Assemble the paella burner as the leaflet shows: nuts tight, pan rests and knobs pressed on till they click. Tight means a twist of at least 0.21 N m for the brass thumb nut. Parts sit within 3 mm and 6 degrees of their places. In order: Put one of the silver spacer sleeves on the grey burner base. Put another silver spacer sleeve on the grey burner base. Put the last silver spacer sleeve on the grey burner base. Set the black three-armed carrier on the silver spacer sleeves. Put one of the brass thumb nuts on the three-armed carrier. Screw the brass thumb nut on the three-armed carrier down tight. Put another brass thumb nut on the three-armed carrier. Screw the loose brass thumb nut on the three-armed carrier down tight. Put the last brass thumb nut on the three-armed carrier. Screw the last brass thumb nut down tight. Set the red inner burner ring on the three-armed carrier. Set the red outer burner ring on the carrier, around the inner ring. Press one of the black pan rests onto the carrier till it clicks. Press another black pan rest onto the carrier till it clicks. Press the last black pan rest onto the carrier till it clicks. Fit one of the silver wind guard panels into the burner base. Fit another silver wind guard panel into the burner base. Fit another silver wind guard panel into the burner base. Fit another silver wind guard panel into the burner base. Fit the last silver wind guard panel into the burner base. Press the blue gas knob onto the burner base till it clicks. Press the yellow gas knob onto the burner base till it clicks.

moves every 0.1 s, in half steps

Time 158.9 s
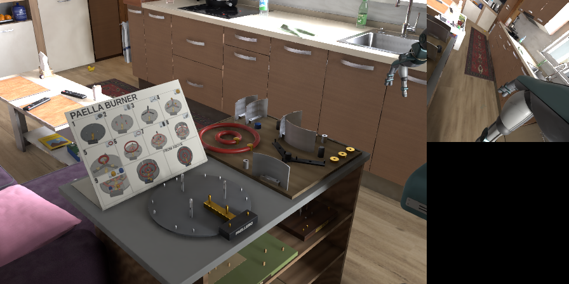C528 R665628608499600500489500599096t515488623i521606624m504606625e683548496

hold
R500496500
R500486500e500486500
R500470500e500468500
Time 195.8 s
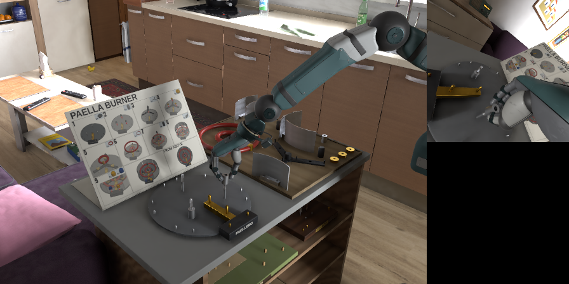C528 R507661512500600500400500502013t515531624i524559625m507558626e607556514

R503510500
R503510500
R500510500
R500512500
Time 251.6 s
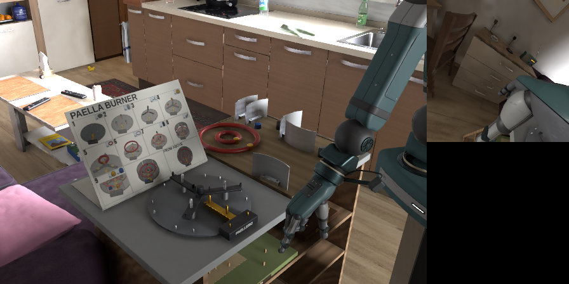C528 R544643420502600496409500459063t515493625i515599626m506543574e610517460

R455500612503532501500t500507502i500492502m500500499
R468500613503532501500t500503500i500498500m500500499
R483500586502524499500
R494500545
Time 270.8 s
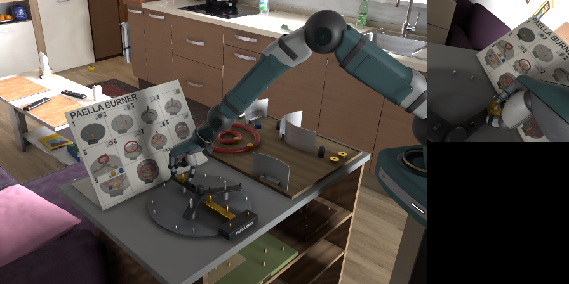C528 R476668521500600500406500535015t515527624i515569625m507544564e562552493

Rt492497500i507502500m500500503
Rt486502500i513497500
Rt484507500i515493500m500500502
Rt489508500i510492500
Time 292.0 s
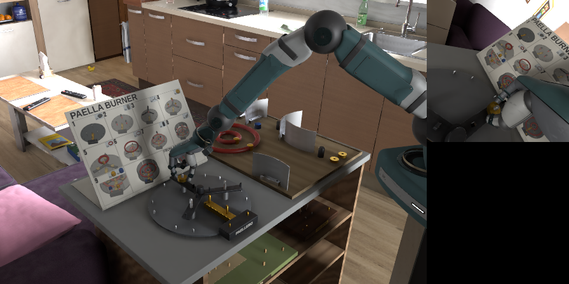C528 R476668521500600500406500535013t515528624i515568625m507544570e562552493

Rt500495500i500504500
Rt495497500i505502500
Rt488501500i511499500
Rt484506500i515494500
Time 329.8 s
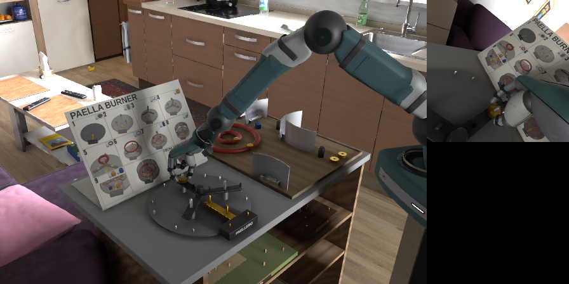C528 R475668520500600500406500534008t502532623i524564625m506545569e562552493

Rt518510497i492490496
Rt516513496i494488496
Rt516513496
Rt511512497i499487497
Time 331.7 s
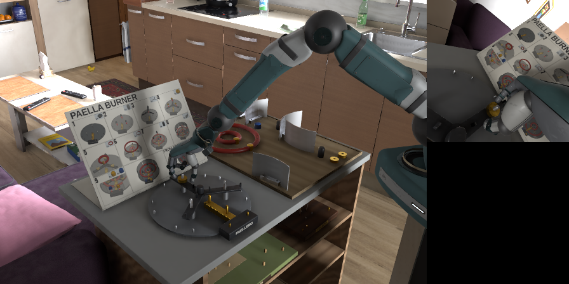C528 R476668521500600500406500535027t515518624i515576626m506544574e562552493

R500478500
R500450500
R503426501
R507412503
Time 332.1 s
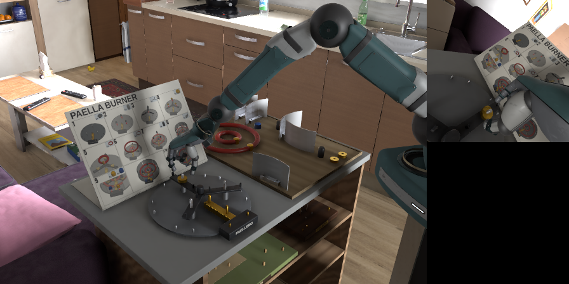C528 R476659521500600500406500535027t515517624i515576626m506544574e565547492

R528414510500504500500
R555424521500508500500
R581452530500510500500
R595478537500512500500
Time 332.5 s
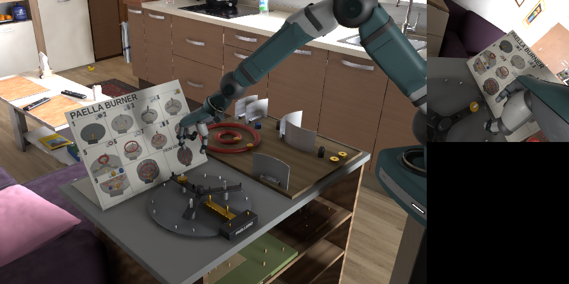C528 R486644525499600500408499539027t515517624i515576626m506544574e577535490

R602496540499516498500
R605500540499516498500
R605502540499516498500
R606502542499518498500
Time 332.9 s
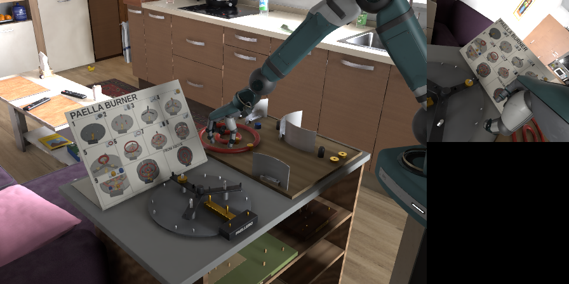C528 R507643532499600500413499549027t515517624i515576626m506544574e588528491

R606502542499520498500
R606500542500520500500
R607500544502520499500
R607502544501522497500
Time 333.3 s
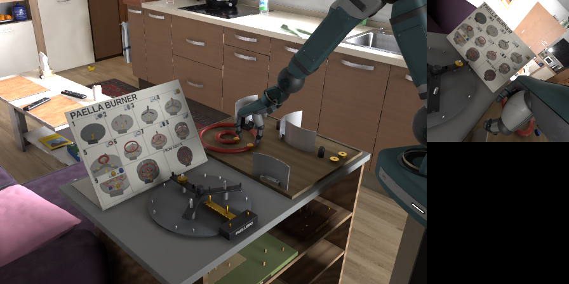C528 R529643540499600500421499561027t515517624i515576626m506544574e598523491

R607502544499524498500
R607500544500524500500
R608500543502526499500
R610500544501526497500
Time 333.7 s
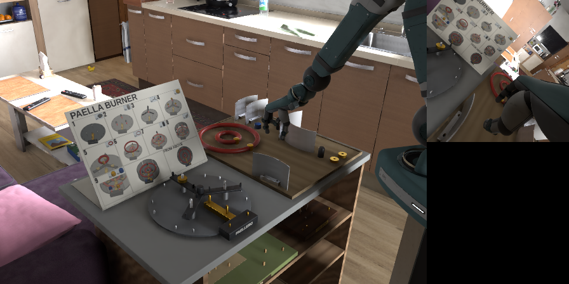C528 R550644548499600500433499574027t515517624i515576626m506544574e608520491

R610502544499528498500
R610502544499528498500
R610500544502530499500
R611500546502530499500
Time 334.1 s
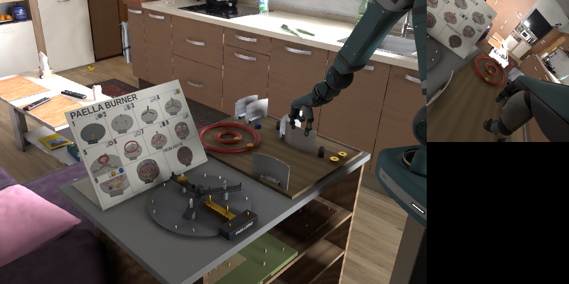C528 R571644556499600500450500586027t515517624i515576626m506544574e615518490

R612500545501530497500
R612500545499532498500
R611500543500532500500
R611502543502532499500
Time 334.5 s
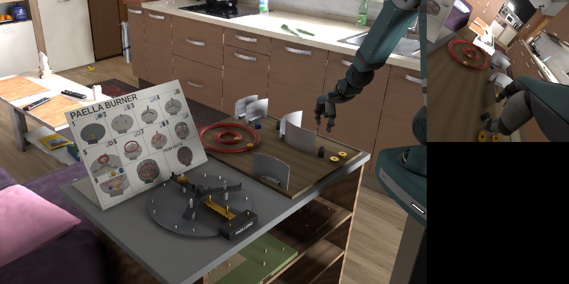C528 R593644564499600500470500595027t515517624i515576626m506544574e621518491

R607506541501528497500
R601510538501526497500
R581524530501522497500
R558540521500516500500
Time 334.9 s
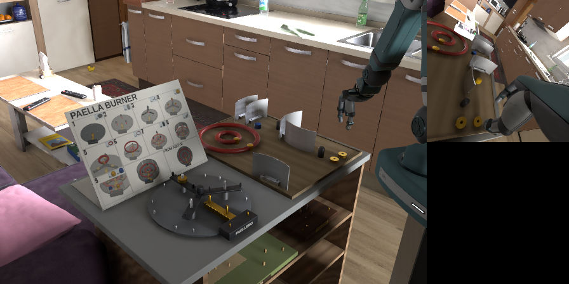C528 R611646571499600500488500599027t515517624i515576626m506544574e625519496

R535548513
R517546508
R507530503502500499500
R503512501
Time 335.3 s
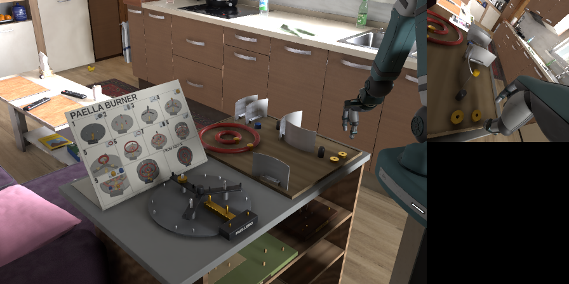C528 R615655573500600500492500600027t515517624i515576626m506544574e625523506

hold
hold
hold
hold
R497524507
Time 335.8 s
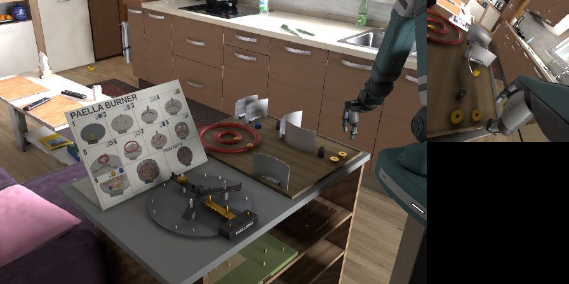C528 R616655573500600500492500600027t515517624i515576626m506544574e625523506

R493548512500498500500
R493566512
R496570505
R500566500
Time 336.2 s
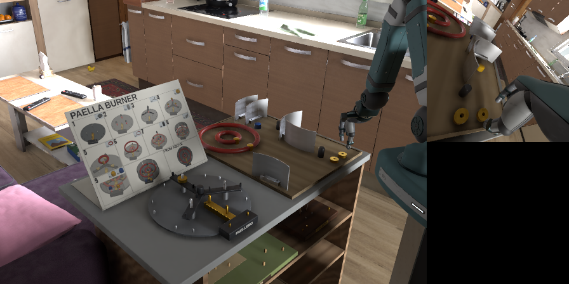C528 R615667575500600500491500600027t515517624i515576626m506544574e623531519

R500556500
R500542500
R500530500
R500516500
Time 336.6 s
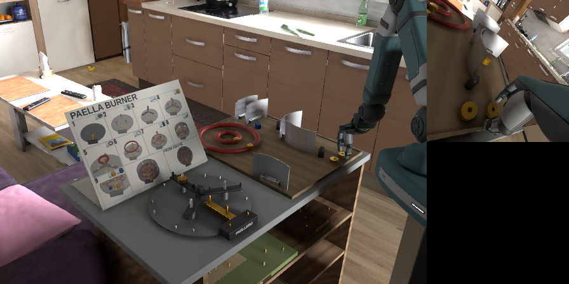C528 R615677575500600500491500600027t515517624i515576626m506544574e623538527

hold
hold
Rt500505500i500494500
hold
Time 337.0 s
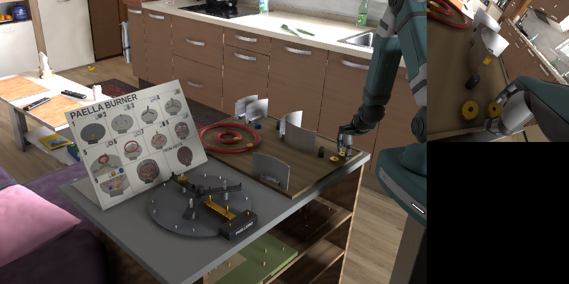C528 R615677575500600499491500600026t515518624i515573626m506544574e623538527

Ri500494500
R500504500t500505500i500494500
Ri500494500
Rt500501500i500498500
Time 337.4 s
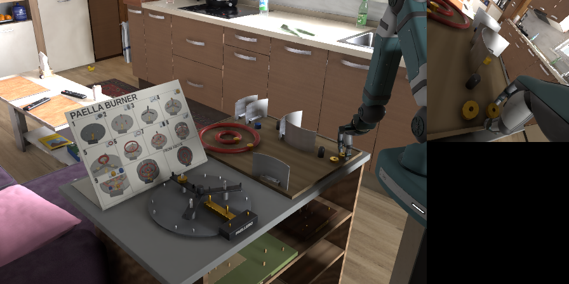C528 R614677575500600499491501600022t514519625i515567626m506544574e623538527

Rt501507499i501495498m500500499
Rt501512498i501490497m500500497
Rt502517497i502487496
Rt501513498m500500497
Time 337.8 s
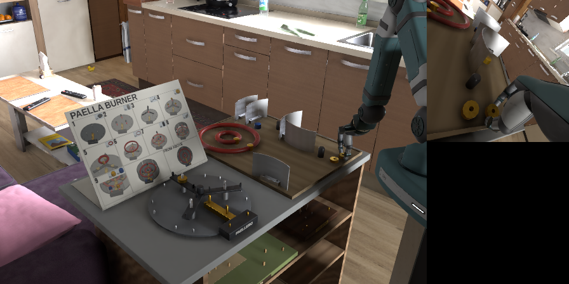C528 R614677575500600499491501600016t515522624i516562624m506544572e623539527

Rm500500497
Rm500500497
Ri501490497m500500497
Rt501513497m500500497
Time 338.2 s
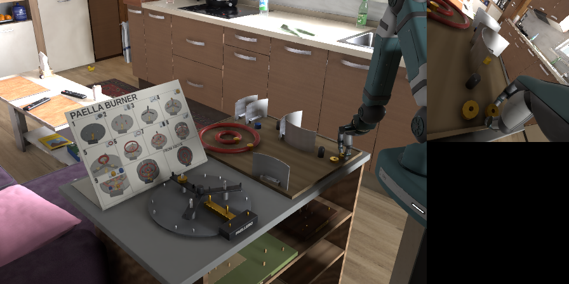C528 R615677575500600500491500600015t515523624i516562624m506544568e623539527

hold
R500490500m500500497
R500466500
R500436500
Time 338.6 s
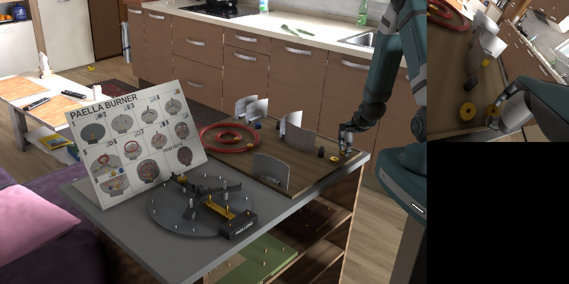C528 R615673575500600500491500600015t515523624i516563624m506544565e623536525

R500414500t501512498m500501498
R497404499
R494396499500498500500
R478402486499492498500
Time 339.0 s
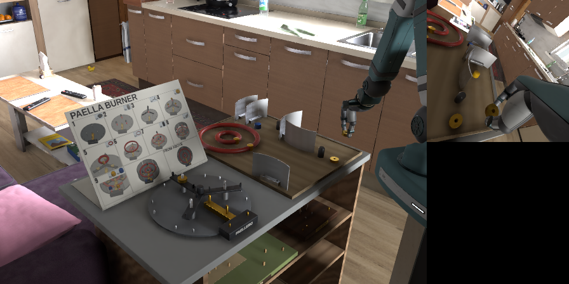C528 R614652574500600501490499599015t515523624i516563624m506545563e624524507

R453422466499486498500
R430448453500480500500
R413476446498474501500
R405494441498472501500
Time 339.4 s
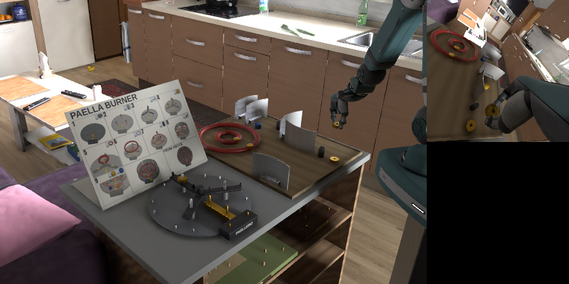C528 R600643565501600500474500597015t515523624i516563624m506545563e623518491

R403500438498470501500
R401500439500468500500
R398502441498468501500
R396502442498468501500
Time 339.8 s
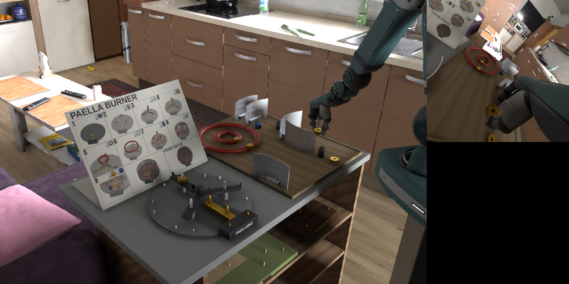C528 R583643554501600500456500590015t515523624i516563624m506545563e620517486

R397502437498466501500
R401500432499466503500
R403500428499468503500
R401500429499468503500
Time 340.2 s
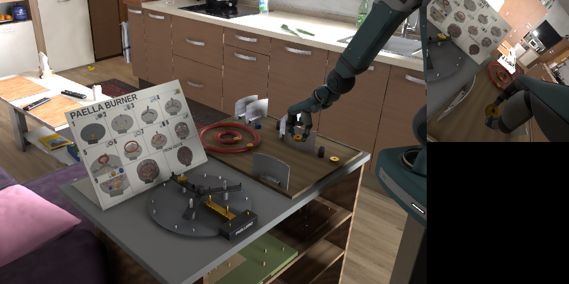C528 R564643542501600500436500577015t515523624i516563624m506545563e616517484

R401500432498468501500
R399502433498468501500
R399502433498470501500t500512497i502489497
R398500431499470503500
